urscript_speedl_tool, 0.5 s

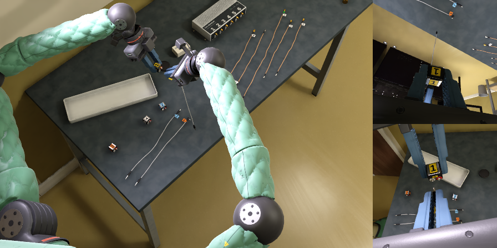R -77 1200 876, -63 70 34, 47 0 88, 5. L -125 1204 909, 44 87 -24, 46 1 89, 24. Camera 1581, -1 87 49, 100 2 0

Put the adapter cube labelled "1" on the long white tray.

speedl(in_tool([0.004, -0.001, 0.003, 0.00, 0.00, 0.00]), a=5) # right
rq_move(255) # right
speedl(in_tool([-0.001, 0.000, 0.000, 0.00, 0.00, 0.00]), a=5) # left
rq_move(255) # left
